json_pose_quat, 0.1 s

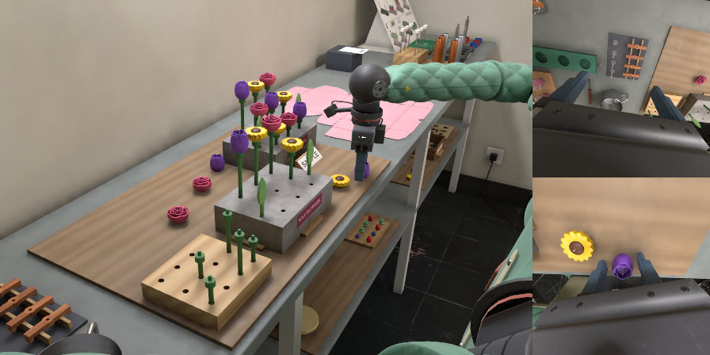R 522 -362 29, -1 0 -100, 34 -94 -1, 52. L 766 416 281, 0 0 -100, 0 -100 0, 110. Camera 102 621 565, 51 -72 -47, -82 -58 0
{"right": {"position": [0.522, -0.362, 0.029], "rotation": [0.002, -0.985, -0.172, 0.002], "gripper": 0.052}, "left": {"position": [0.766, 0.416, 0.281], "rotation": [0.000, -1.000, 0.000, 0.001], "gripper": 0.110}}

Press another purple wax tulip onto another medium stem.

{"right": {"position": [0.522, -0.361, 0.029]}, "left": {"position": [0.766, 0.416, 0.280]}}
